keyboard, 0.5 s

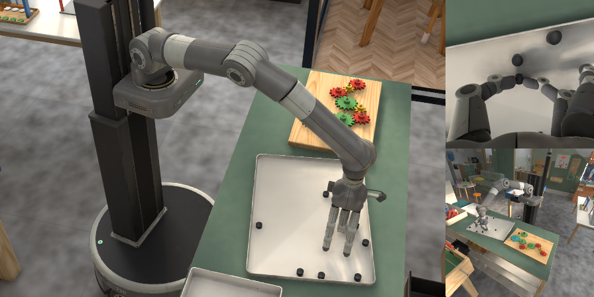R 367 1334 1123, -1 100 -4, -33 -4 -94, 12, tips 0 -19 157, 30 117 163, 0 16 160, -30 116 164. Base. Camera 1350, 0 67 74, 100 0 0

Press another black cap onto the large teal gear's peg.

> d2 r58 w19 x12 index 0 -6 3 ring 0 -4 2
